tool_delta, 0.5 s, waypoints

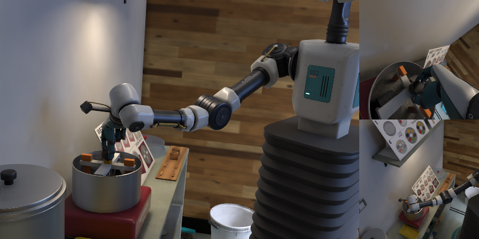R -185 443 1150, 0 100 0, -36 0 93, 30, tips 16 23 125, 24 70 126, 6 67 125, -10 43 56, -22 42 51. Base. Camera 692, 2 27 96, 100 -8 0

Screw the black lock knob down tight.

R501502500500500427515t500494500i500508500m500511500r500499506l500498505 B500500500
